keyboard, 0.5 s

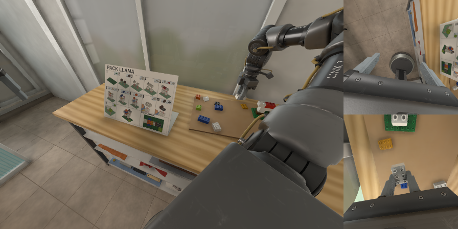R 392 372 556, 0 100 1, -5 1 -100, 31. L -483 187 243, 0 100 0, 78 0 63, 110. Base. Head -39 43. Camera 489, 0 68 73, 100 0 0

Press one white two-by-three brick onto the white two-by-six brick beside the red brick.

R> d109 r18 s32 e8 x31
